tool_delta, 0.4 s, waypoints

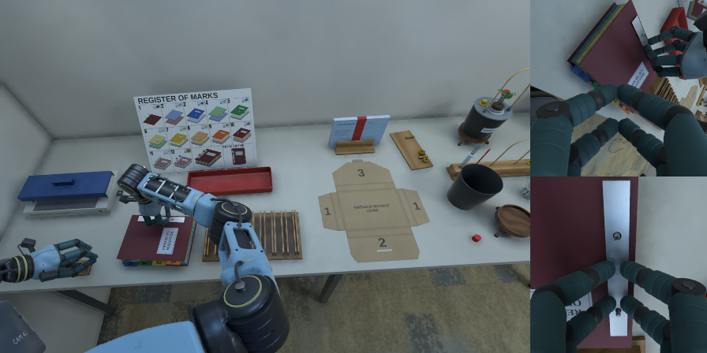R -376 846 449, 0 100 0, 5 0 100, 3, tips 18 -10 129, 19 9 129, -19 9 129, -19 -10 130. L -507 740 283, 49 73 48, 51 -69 52, 0, tips 19 5 130, 19 -8 131, -19 -7 131, -19 7 130. Base. Camera 909, -3 81 58, 100 3 0

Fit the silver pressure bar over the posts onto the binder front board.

R500500502501501501527t500485502i500514502m500515502r500486502 L501500500500500500500t500497500i500504498m500504499r500497498 B500500500
